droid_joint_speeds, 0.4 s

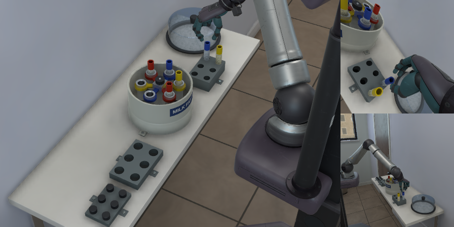R joints 36 51 -13 76 -123 -61 69, 542 -307 144, 0 1 -100, 82 57 0, 28, tips 15 25 124, 24 68 125, 6 69 125, -10 40 66, -22 39 60. Torso joints 716. Base. Camera -320 1060 1365, 43 -56 -71, -80 -60 0

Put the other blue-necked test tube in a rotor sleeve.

[0.01, 0.04, 0.01, 0.00, 0.02, 0.03, -0.03, 0.70, 0.000, 0.000, 0.000, 0.000, 0.000, 0.000, 0.000, 0.000, 0.000, 0.000, 0.000, 0.000, 0.000, 0.000, 0.000, 0.000, 0.000, 0.000, 0.000]
